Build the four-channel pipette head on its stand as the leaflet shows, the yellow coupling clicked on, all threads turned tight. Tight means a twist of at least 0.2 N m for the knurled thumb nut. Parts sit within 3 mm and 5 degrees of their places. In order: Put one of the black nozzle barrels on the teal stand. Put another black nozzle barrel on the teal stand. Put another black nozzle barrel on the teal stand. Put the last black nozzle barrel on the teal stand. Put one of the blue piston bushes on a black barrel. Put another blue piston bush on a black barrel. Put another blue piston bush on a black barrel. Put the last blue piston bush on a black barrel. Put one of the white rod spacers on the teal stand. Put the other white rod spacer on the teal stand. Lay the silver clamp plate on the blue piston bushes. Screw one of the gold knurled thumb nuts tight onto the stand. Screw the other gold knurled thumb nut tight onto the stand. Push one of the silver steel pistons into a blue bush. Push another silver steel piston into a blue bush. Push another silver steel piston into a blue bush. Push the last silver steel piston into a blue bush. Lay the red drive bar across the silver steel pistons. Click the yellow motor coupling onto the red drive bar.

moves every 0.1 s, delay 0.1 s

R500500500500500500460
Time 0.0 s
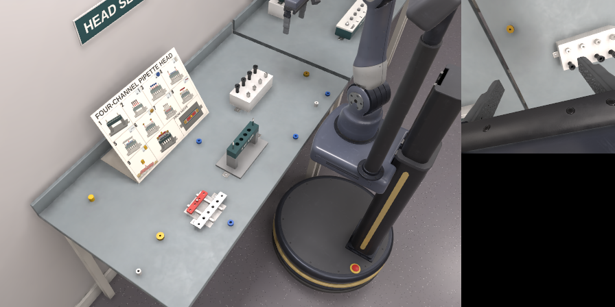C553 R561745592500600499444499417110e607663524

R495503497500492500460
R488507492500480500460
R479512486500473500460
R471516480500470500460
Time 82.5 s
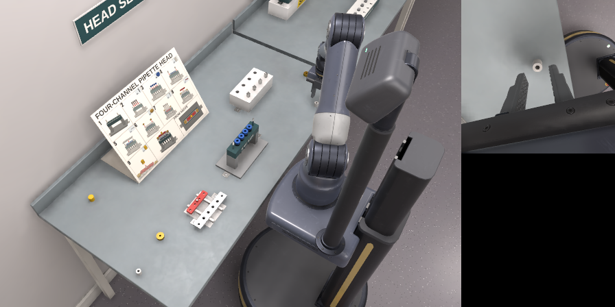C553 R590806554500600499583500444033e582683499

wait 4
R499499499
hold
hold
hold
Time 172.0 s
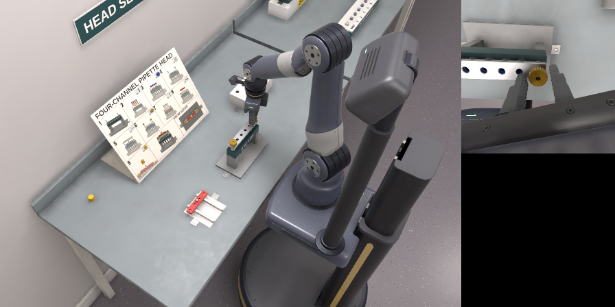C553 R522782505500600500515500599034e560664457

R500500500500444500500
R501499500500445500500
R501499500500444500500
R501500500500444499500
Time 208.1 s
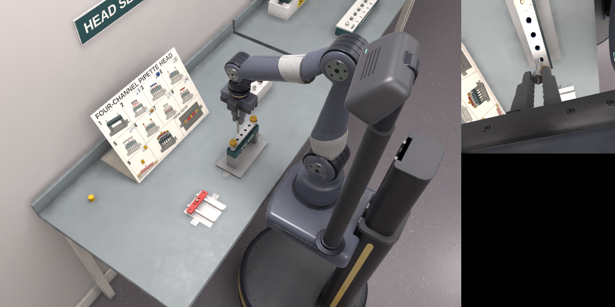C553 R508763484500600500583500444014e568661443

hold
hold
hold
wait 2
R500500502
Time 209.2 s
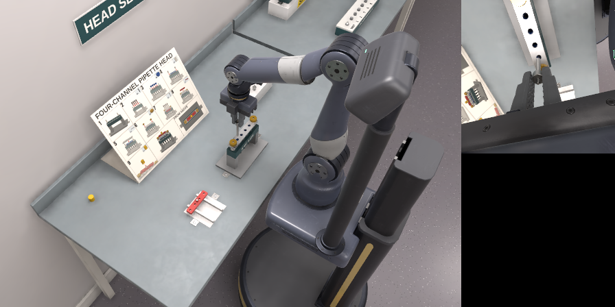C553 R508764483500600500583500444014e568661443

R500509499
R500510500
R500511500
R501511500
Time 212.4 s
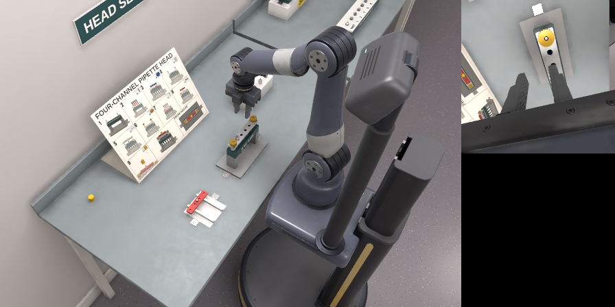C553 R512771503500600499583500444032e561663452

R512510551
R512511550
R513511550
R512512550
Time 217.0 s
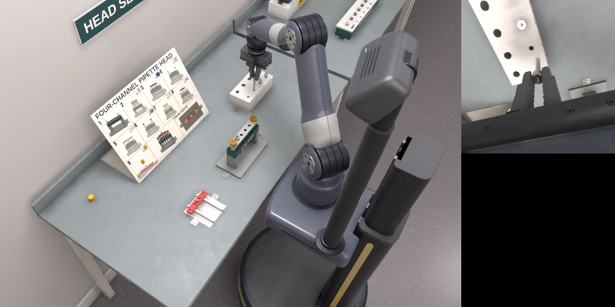C553 R524779555500600500583500444014e553677487

R491481452
R491483451
R491485452
R491486452
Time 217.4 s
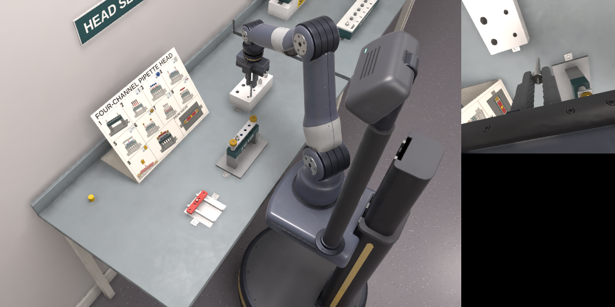C553 R520770534500600500583500444014e556668470

R491488451
R491489450
R491490450
R491491451
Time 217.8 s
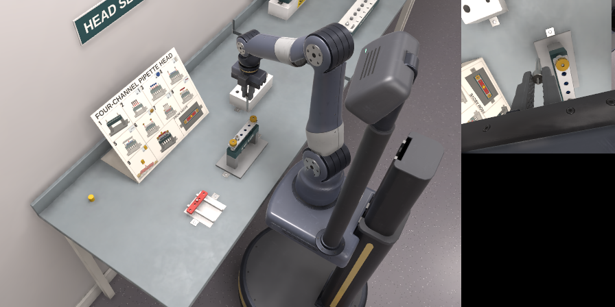C553 R516765513500600500583500444014e562663455

R491495455
R492498461
R494502472
R496505482
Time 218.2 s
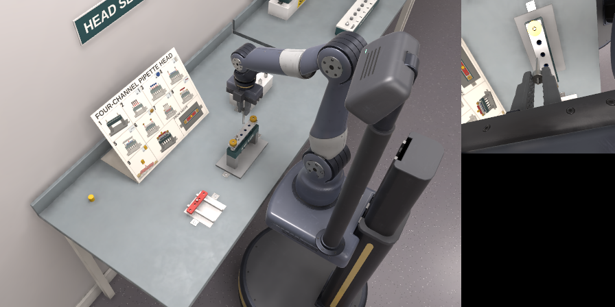C553 R512762493500600500583500444014e568661445

R498504492
hold
hold
hold
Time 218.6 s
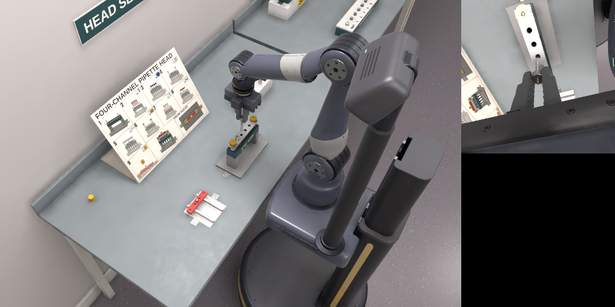C553 R511764488500600500583500444014e569661444

hold
hold
R500500501
hold
R501500501
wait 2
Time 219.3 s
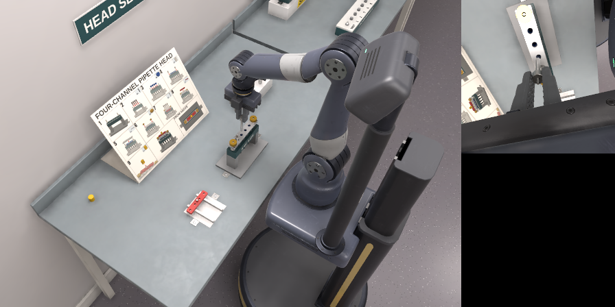C553 R511764488500600500583500444014e568661444

R500504500
R500508499499500501500
R501510499
R501510500
R501510500
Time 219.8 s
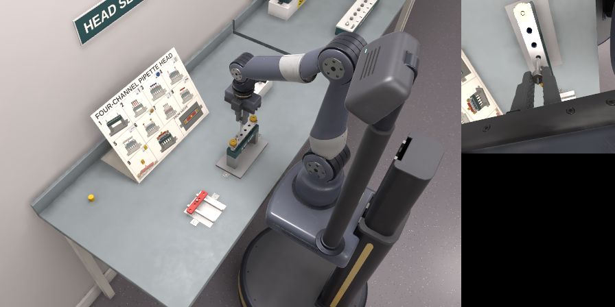C553 R511767488499600499583500444014e567661445

R500511500
R500513501
R501515500
R501520500
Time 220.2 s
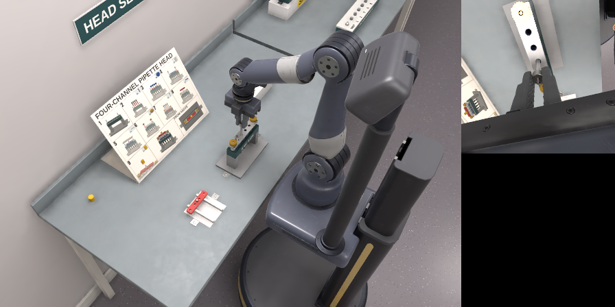C553 R511771488499600499583500444014e565662447

R500525500
R500525500
R501524500
R501521500
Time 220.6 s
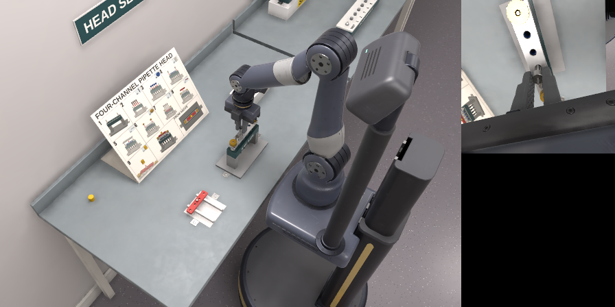C553 R511779488499600499583500444014e560662450

R500518500
R500514500
R501512500
hold
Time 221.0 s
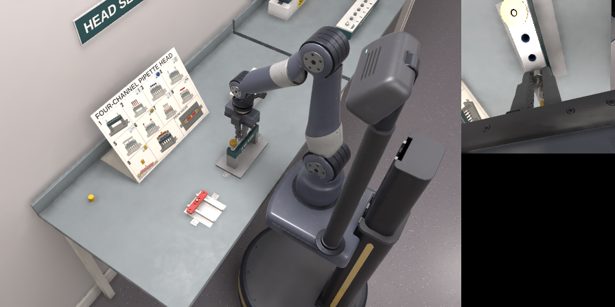C553 R511784488499600499583500444014e557663453

R501511500499500500500
hold
hold
R501505500
R501499500499500500514
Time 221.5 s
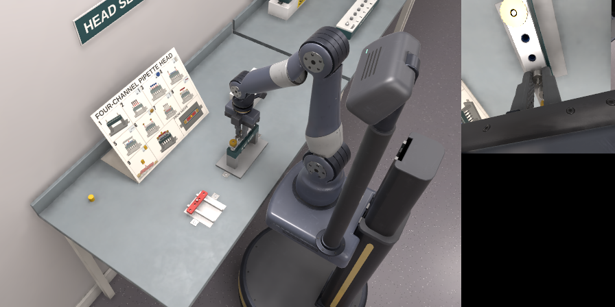C553 R511784488499600499582500443014e557663453

R501498500
hold
hold
R500498500
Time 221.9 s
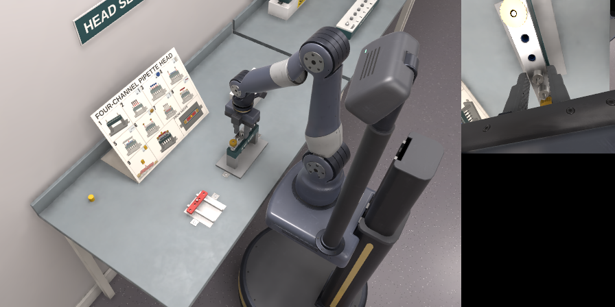C553 R511783488499600498582499443028e558663453

R500488500
R501477502
R503470508
R505469516500500500504
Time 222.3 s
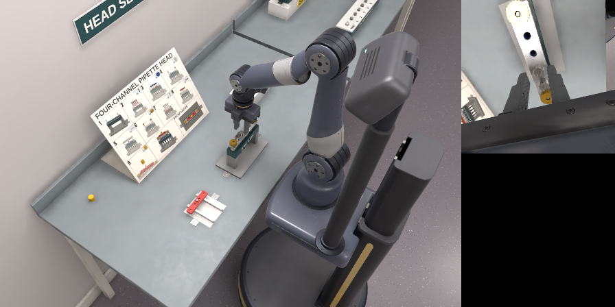C553 R511777489499600498582500443028e561662450

R508481532
R512497546
R514505554501500500500
R514507554
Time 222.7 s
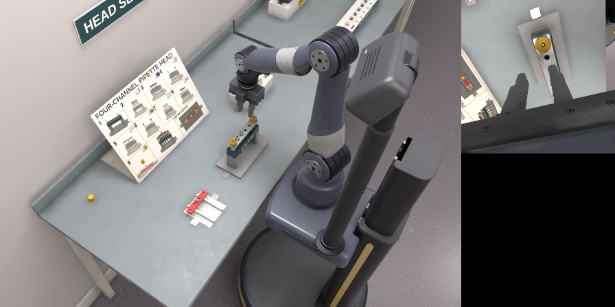C553 R515771504499600498582500443032e562662452

R514509553
R514510552501500499500
R514511552
R514511553
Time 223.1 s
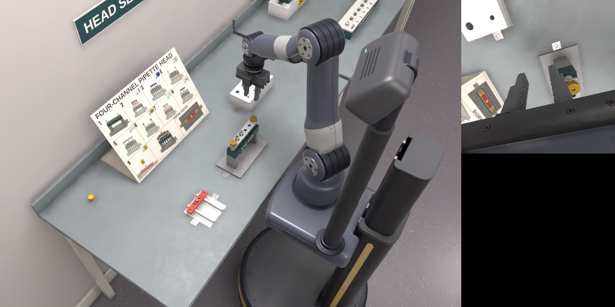C553 R521774527499600499583500444032e558666466

R514512553
R513513551
R513514551
R513515550501500499500
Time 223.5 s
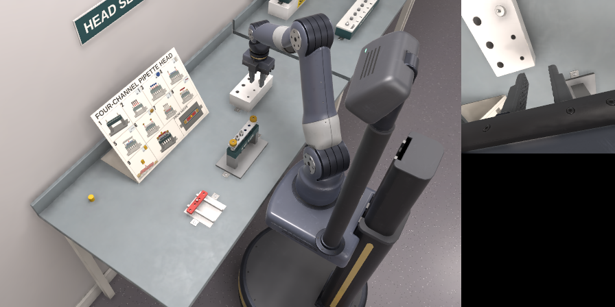C553 R527780550499600499583500444032e555674483

R512515545
R510515538
R507514527
R505513517
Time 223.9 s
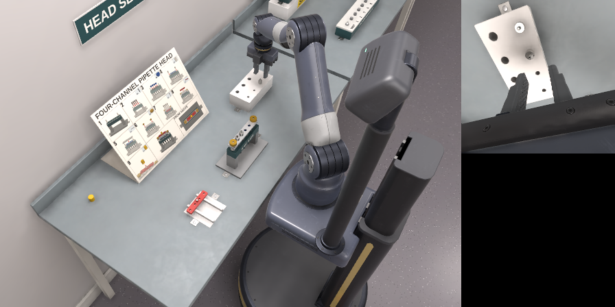C553 R532787569500600499583499444032e555684498

R503507507501500500500
hold
R500499499
hold
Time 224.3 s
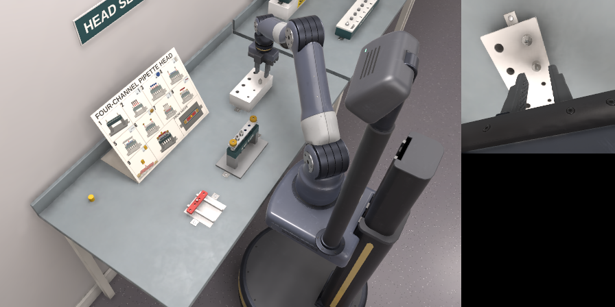C553 R533789572500600500583500444032e555688502

hold
hold
hold
R500499498
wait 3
R499509500
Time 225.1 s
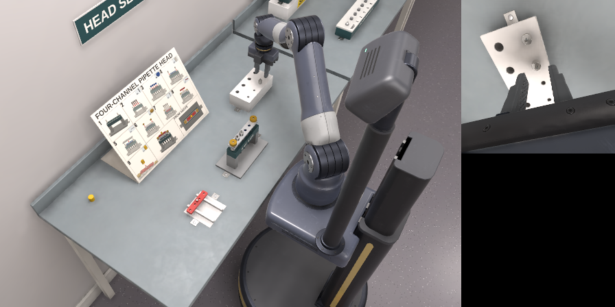C553 R533789571500600500583500444032e554687501

R497519500
R498522500
R500518500
R501513499
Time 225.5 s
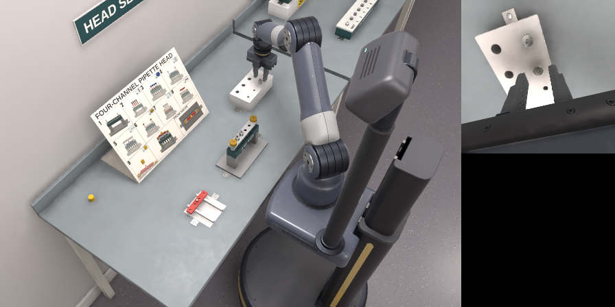C553 R532796572500600500583500444032e553690504

R500509499
hold
R500501500
R501499500500500500468
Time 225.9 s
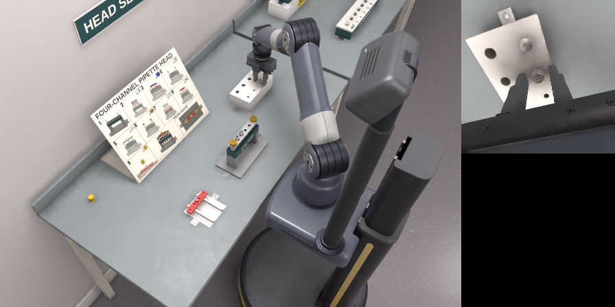C553 R532800572500600500583500444032e553692506

hold
hold
R500499499
hold
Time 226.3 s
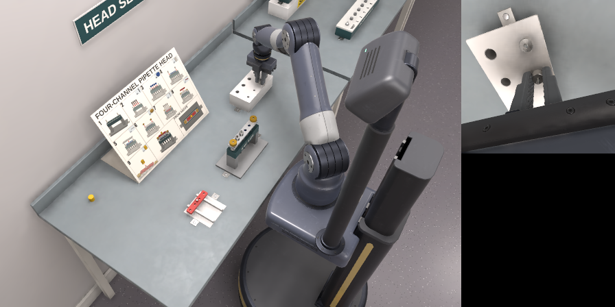C553 R532800572500600500583499444015e553692506

hold
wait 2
R500488499
R500474499
R500461499
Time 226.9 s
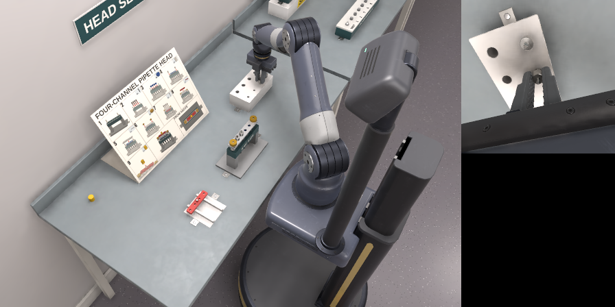C553 R532797572500600500583499444014e553692505

R500455496
R497458480
R493466463
R490474453
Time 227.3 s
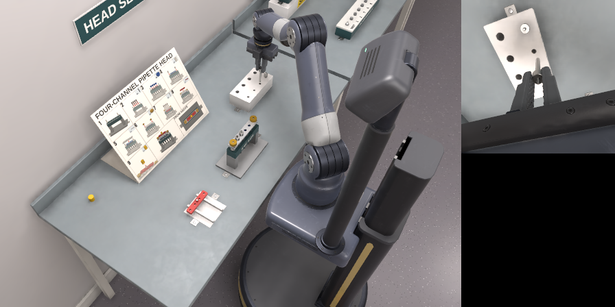C553 R531780566500600500583500444014e555683497

R489479450500500500500
R489481448
R490482448
R490483448
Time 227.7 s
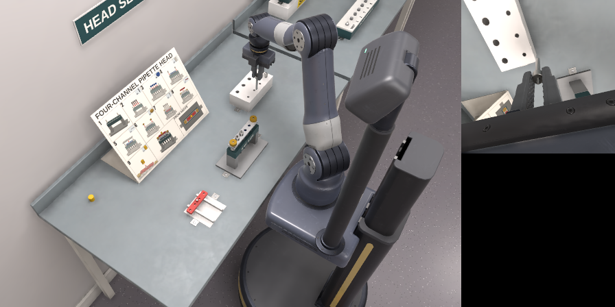C553 R526770544500600501583500444014e556671479

R489485449
R489486447
R489487447
R489489447
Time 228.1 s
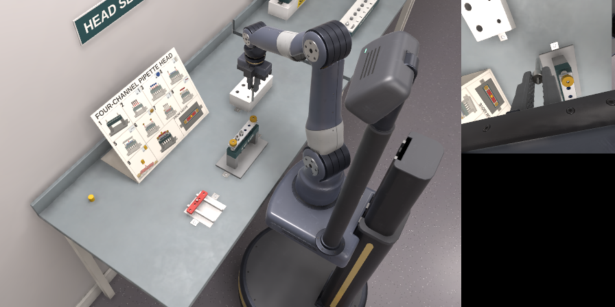C553 R521764522500600501583500444014e560664461

R489491448
R490495451
R491500458
R493506471
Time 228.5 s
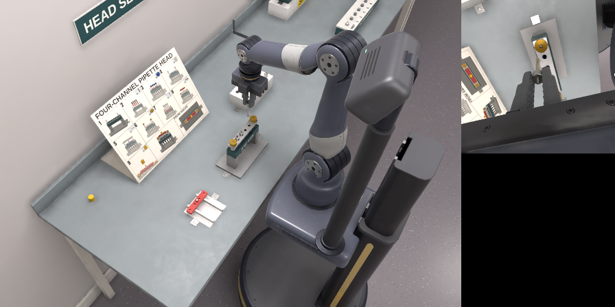C553 R516761500501600501583500444014e567661447

R496510483
R498508493
hold
hold
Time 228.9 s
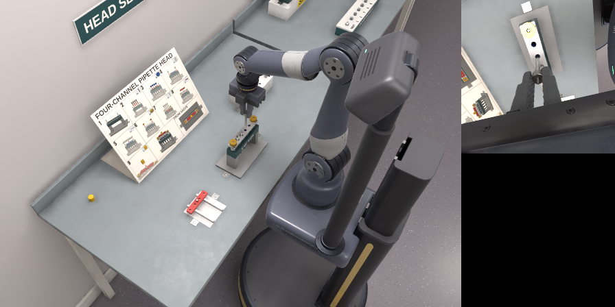C553 R515764493501600500583500444014e568661445

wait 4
R501500501
hold
hold
hold
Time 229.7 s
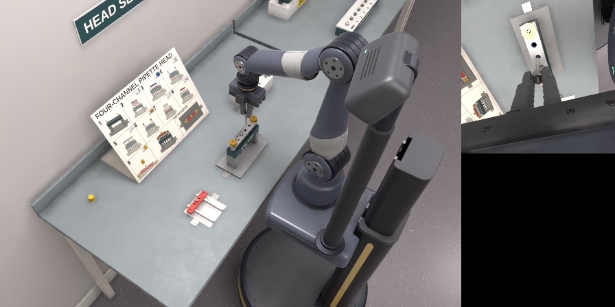C553 R515764493500600500583500444014e568661445

R500504500499500501500
R500508500
R500509500499500501500
R500509500
R500510500
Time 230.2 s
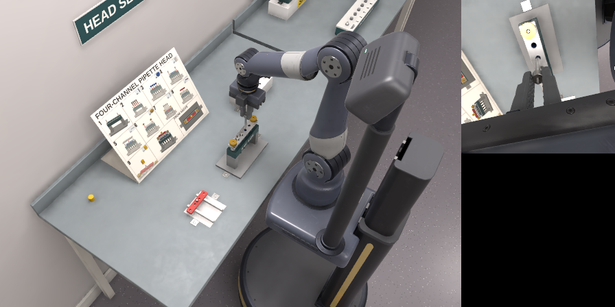C553 R515767493499600499583500444014e567661446

R501511500
R501513500
R500515501
R500519500
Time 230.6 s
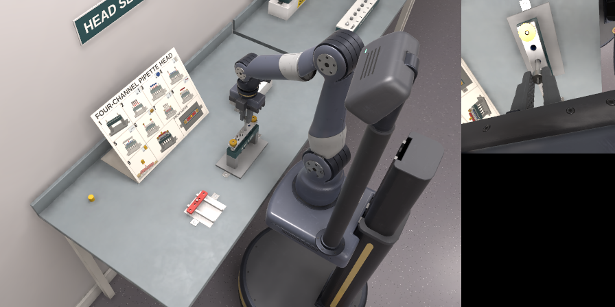C553 R515772493499600499583500444014e565662448

R500522500
R500522500
R500521500
R500518500
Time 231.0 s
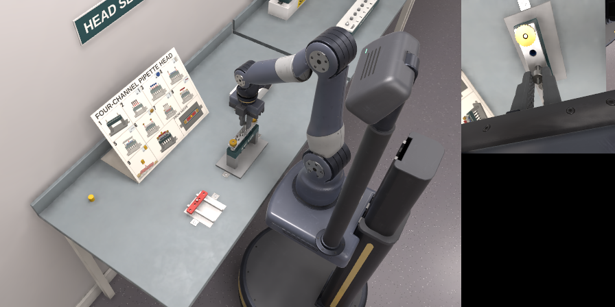C553 R515779493499600499582500443014e560663452

R500515500
R500512500
R500511500
hold
